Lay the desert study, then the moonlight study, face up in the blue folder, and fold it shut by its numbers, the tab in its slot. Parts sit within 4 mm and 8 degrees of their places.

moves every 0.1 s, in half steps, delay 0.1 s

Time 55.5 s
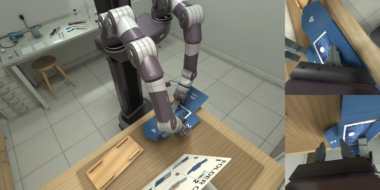C547 R538682358543582538434500575048e493578371 L526688387459576450505557582000e546576431

R494524504
R494504508
R494488510
R492478510500498500500
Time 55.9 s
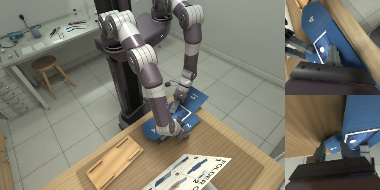C547 R537688359543582538434500575048e493583371 L526688387459576450505556582000e546576431

R490474512
R488474516
R486474518
R484476520
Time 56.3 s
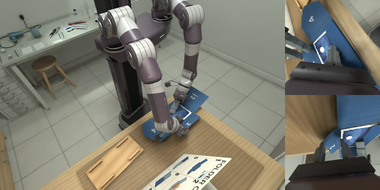C547 R535683360543582538434501575049e492577372 L526688387459576450505556582000e546576431

hold
R496494506
hold
R500498504500500500460
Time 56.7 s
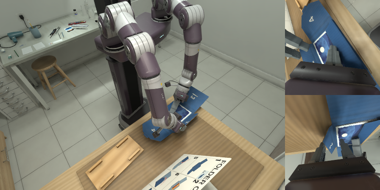C547 R533680363543582538434500575048e491573372 L526688387459576450505557582000e546576431

R500498504500500500460
R500498502500500502460
R500500502500500502481
hold
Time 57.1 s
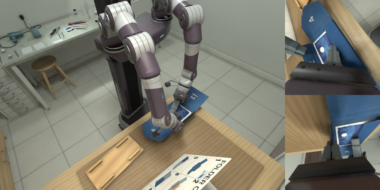C547 R533680363543582538434500575007e491573372 L526688387459576450505556582000e546576431

hold
hold
hold
R504506496496500496500
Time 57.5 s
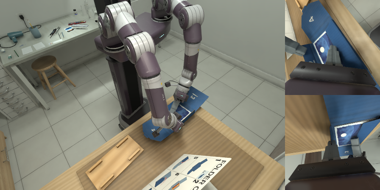C547 R533680363542582538434499575001e492573372 L526688387459576450505557582000e546576431

R506514494494500494500
R506520494494500494500
R504522496494500494500
R502518500
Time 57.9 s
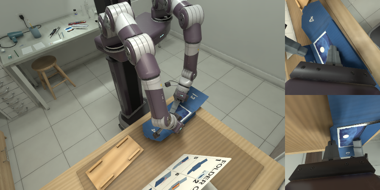C547 R534682362545582536434503575001e491574372 L526688387459576450505557582000e546576431

R500510500
R500500500502500502500
R500494500504500504540
R500494500502498502540
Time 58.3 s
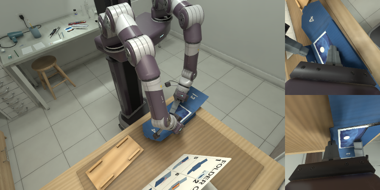C547 R534682362545582536434503575003e491576372 L526688387459576450505557582000e546576431

R500496502500500500540
R500496502498500500540
R500498502500500500536
hold
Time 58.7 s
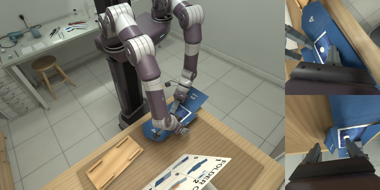C547 R534682362544582536434502575093e492575372 L526688387459576450505557582000e546576431

R498498504
R484498518500498500500
R469496533500494502500
R461496541502492502500
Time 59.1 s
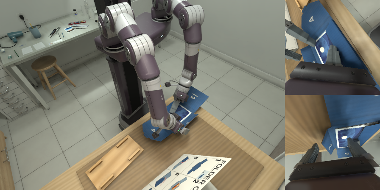C547 R532682364544582537433502574094e491575372 L526688387459576450505557582000e546576431

R461496543504494502500
R469500539502498502500e486490508
R477502529500502502500e488494512
R483506524500504502500
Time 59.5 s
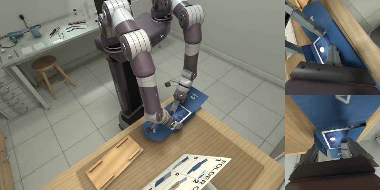C547 R525682371542582539431501572094e488571373 L526688387459576450505557582000e546576431

R485508522502504502500
R486510520502504500500
R488512518
R490512514
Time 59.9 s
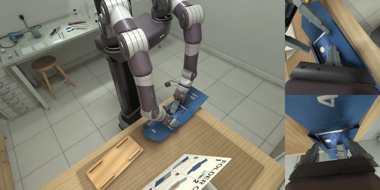C547 R522683375543582538433501575094e487571375 L526688387459576450505557582000e546576431

R492512512
R496508508 L498502504
L498498504
R500502504 L498494504
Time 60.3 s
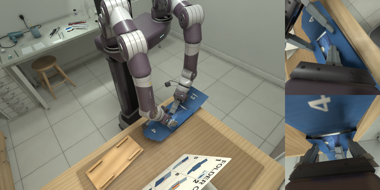C547 R521685377543582538434501575094e486572375 L526687387459576450505556582000e546576431

L500488504
L504472506
L512454512500498498500
L535448529498492496500
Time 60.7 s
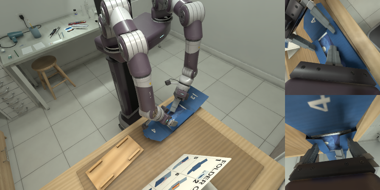C547 R521685377543582538434501575094e486572375 L526683388459577450505556583000e546573431

L555456549498486492500
L570474564496482488500
L578490574496480484500
L582498578496478482500
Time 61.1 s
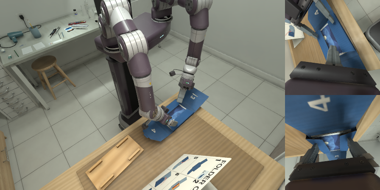C547 R521685377543582538434500575094e486572375 L538676398470578445500558581000e552563436

L582500580498476482500
L582500580498474482500
L584500580496474482500
L582500578496476482500
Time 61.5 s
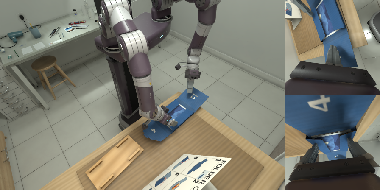C547 R521685377543582538434500575094e486572375 L555676414490579439494561579000e564561444

L578500574496478484500
L563500563498482486500
L547500547498486490500
L527498527500492494500
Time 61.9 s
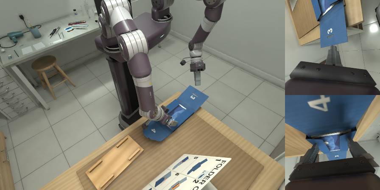C547 R521685377543582538434500575094e486572375 L570676427506577436489564576000e576563454

hold
L500500502500498498500
hold
hold
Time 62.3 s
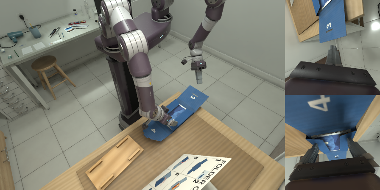C547 R521685377543582538434500575094e486572375 L572676429510577436488564576000e578564457

L500498502
hold
L498510500
L494528496
L490542492
L488546492
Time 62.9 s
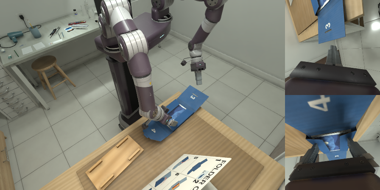C547 R521685377543582538434500575094e486572375 L572678429510577436488564576000e578567456

L488532492
L486504490500498500500
L484478488500500500500
L482458486
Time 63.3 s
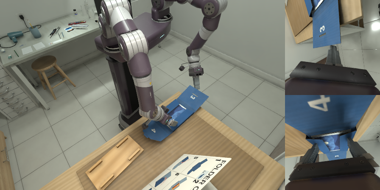C547 R521685377543582538434500575094e486572375 L569685427510577436488564576000e575573452

L473446479500506500500
L463438467500512500500
L453438459500518500500
L443442453500520502500
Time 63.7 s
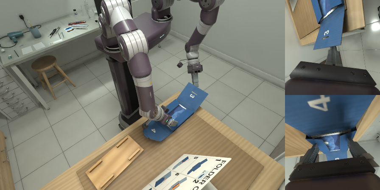C547 R521685377543582538433500575094e486572375 L564674422508577436491564576000e569562449

L433454450500522502500
L423468450500524500500
L421484448498526500500
L423498444498526500500
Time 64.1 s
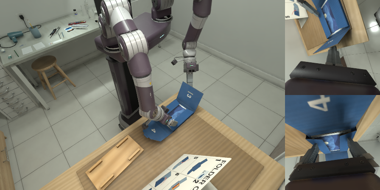C547 R521685377543582538433500575094e486572375 L551665412498577436503564577000e555552443

L431518446500528502500
L441540451500528502500
L457558465498526500500
L474566481498520500500
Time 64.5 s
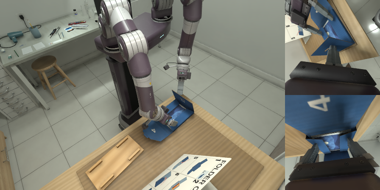C547 R521685377543582538433500575094e486572375 L536668400485577438517564575000e545555437

L488562492500512500500
L500554502
L504542508500502500500
L506530508
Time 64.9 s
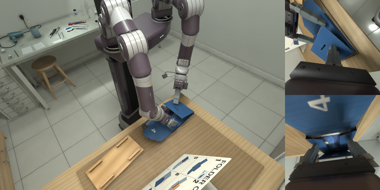C547 R521685377543582538433500575094e486572375 L532681397479577439525564573000e545568433

R500494500502506502460 L504520506
R500480498504514502460
R498468494508524500460
R492464490512530500464
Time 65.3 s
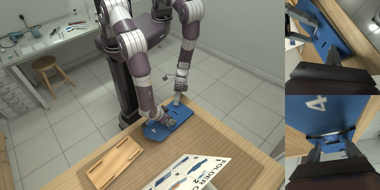C547 R520683377544582537437499578062e485571375 L533685398479576439525565572000e546572433

R488464486514534502500
R486466482514536502500
R486470482514536502500
R484474482514536502500
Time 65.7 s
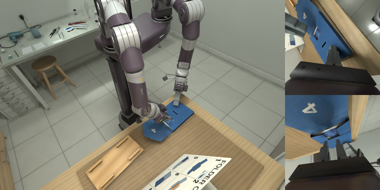C547 R518676374552579533457491590026e480565374 L533685398478576439525565572000e546572433

R480476480514536502500
R477482479514536502500
R475486475514534502500
R473490473514534500500
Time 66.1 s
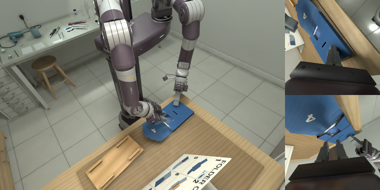C547 R514672369559576526483480597026e474561373 L533685398478576439525565572000e546572433

R469494473514536500500
R467500471514536502500
R465502469512536502500
R465502469512536502500
